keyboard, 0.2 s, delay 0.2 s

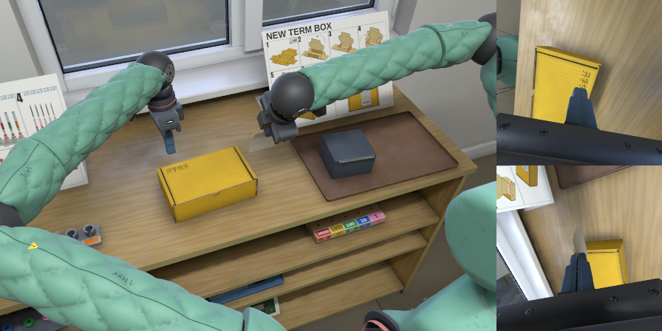R 57 703 804, -17 87 47, 31 50 -81, 0. L -189 755 796, 7 99 -16, -41 17 89, 0. Base. Camera 901, 1 72 70, 100 -1 0

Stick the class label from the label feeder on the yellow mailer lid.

R> a50 f6 s1 q1
